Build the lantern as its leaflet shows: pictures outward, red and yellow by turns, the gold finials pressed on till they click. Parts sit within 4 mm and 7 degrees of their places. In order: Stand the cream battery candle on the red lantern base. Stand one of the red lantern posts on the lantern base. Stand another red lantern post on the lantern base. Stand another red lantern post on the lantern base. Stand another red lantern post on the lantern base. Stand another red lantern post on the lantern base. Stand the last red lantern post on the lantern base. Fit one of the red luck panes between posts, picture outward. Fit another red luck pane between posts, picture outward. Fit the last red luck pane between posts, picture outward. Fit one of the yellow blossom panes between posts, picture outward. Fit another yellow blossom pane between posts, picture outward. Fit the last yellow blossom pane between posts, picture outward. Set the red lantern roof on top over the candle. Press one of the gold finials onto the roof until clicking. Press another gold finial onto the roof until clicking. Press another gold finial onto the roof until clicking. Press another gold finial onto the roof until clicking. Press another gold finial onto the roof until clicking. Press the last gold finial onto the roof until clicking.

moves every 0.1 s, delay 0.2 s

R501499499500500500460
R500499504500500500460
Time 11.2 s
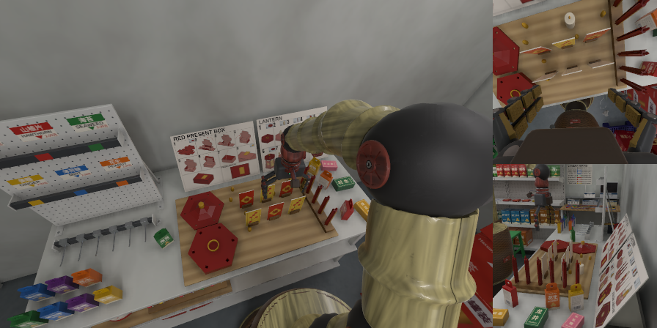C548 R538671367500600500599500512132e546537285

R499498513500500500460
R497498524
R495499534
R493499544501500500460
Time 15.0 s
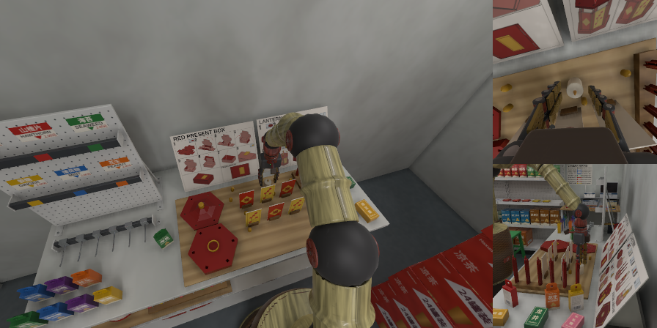C549 R530719416500600499599500512060e539579338

R501501499
hold
R501498499500500500467
hold
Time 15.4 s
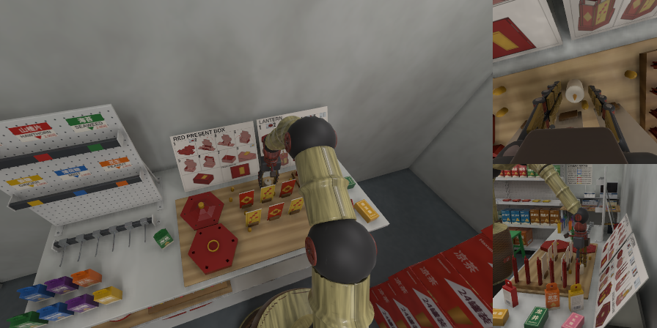C549 R530722416500600500599500512060e539580339

hold
hold
hold
hold
hold
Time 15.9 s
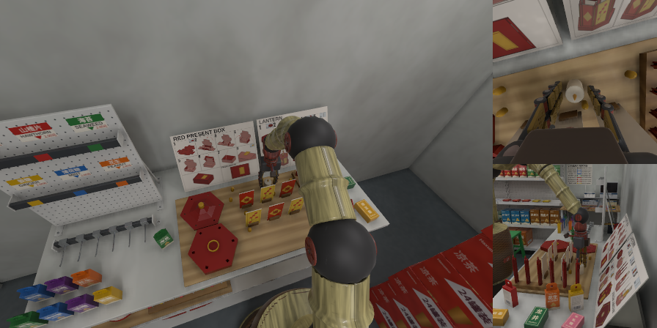C549 R530722416500600500599500512049e539580339

hold
hold
hold
hold
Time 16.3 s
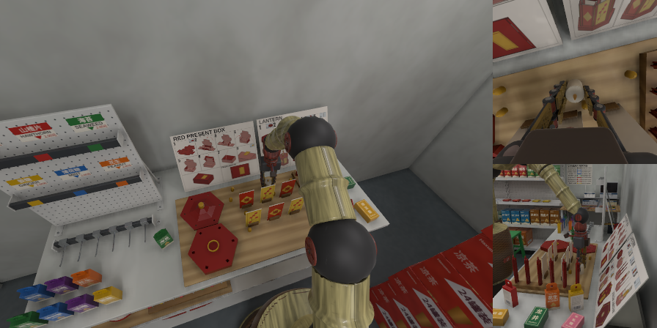C549 R530722416500600500599500512036e539580339

hold
R501489499
R501478499
R500465498
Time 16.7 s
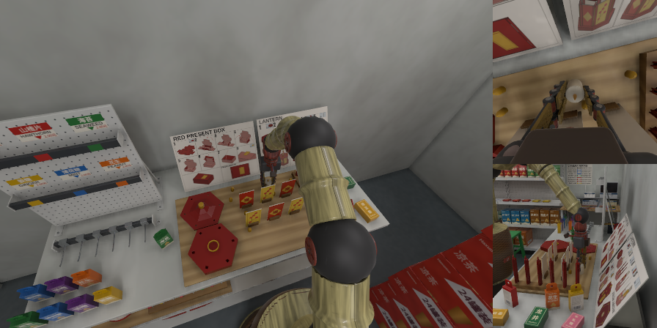C549 R530721416500600500599500512036e539579339

R498456495
R492449488
R485448479
R477455468
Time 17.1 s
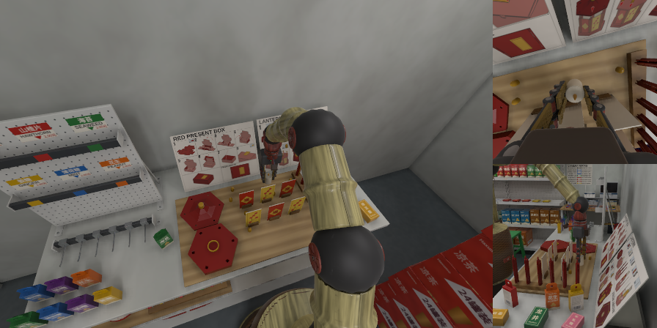C549 R528703414500600500599500512035e539568331

R471464460
R467475455
R464484452499500501500
R464492451
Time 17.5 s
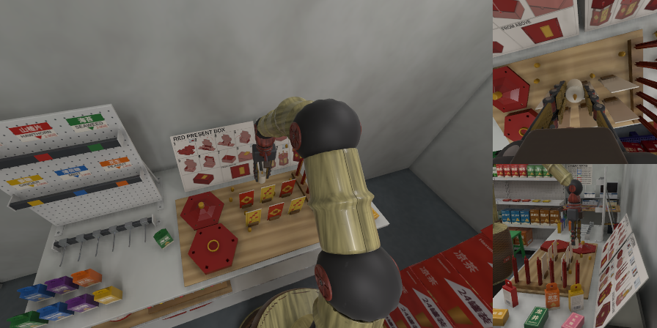C549 R516687398501600501599499512035e535555316

R464496451
R464498450
R463499449
R463499449
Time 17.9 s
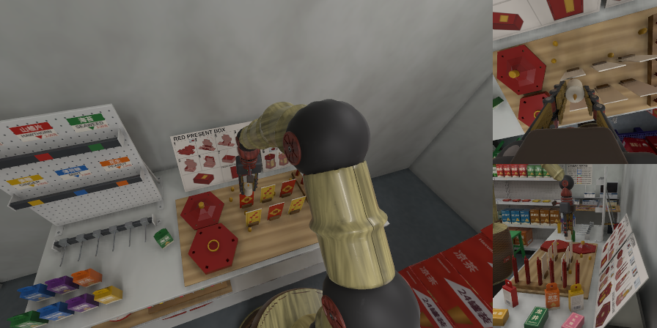C549 R501686377500600501599500512035e530548302

R463501450
R464505450
R464509451
R466516453
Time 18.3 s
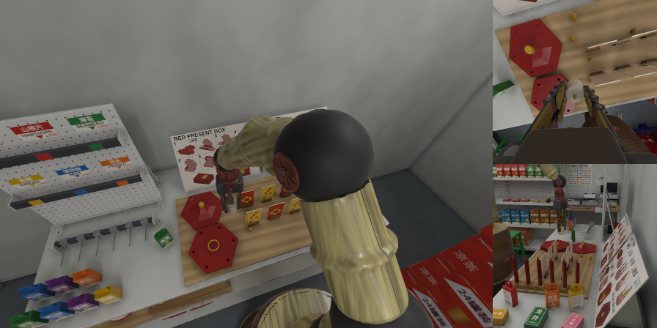C548 R485687356501600501599499512035e525544292

R469523457
R477530467
R485533477
R492531487
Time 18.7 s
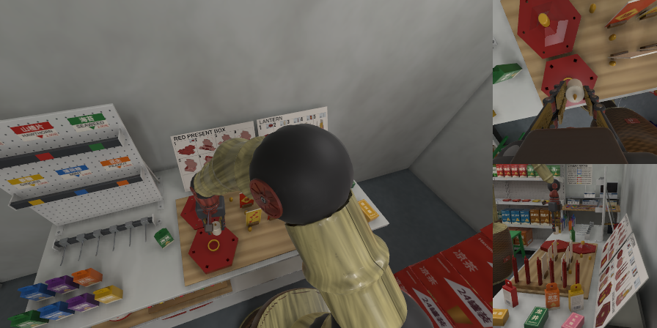C548 R471696339501600501599499512036e517547289

R497524493
R500515497
R501508498
hold
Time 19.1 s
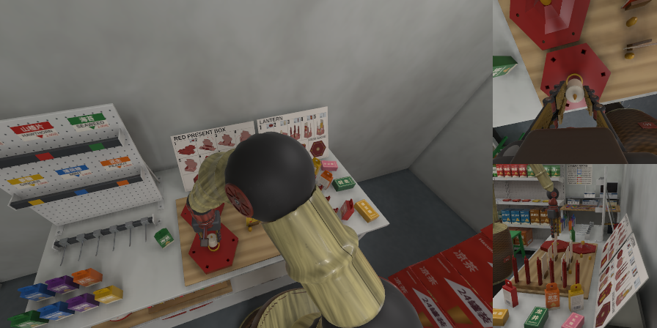C548 R469707335500600500599500512036e511552292

R501500499
hold
hold
hold
R501500500
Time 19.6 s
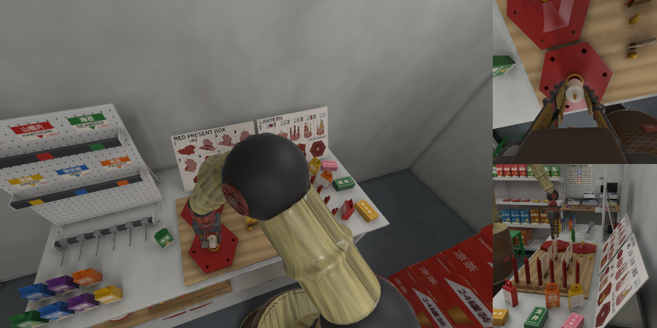C548 R469709335500600500599500512036e510553293

R501503500
R501504500
R501504500
R501504499
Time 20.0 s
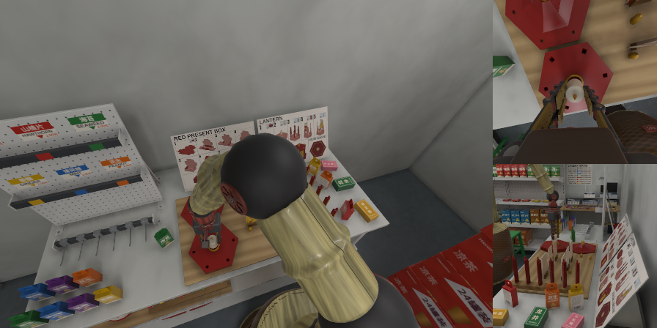C548 R469710336500600500599500512036e510554294

R501504499
R500503499
R501503500
R501504499
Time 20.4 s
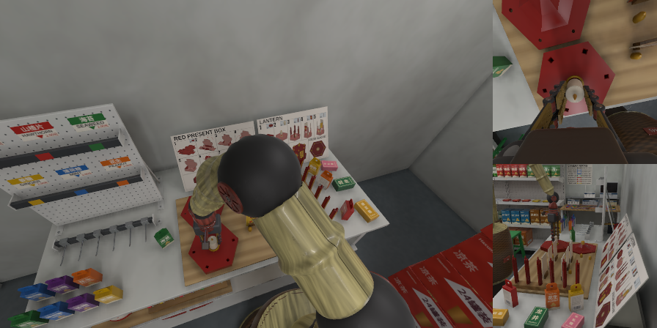C548 R469713336500600500599500512036e508555295

R501504499
R501504499
R501502499
hold
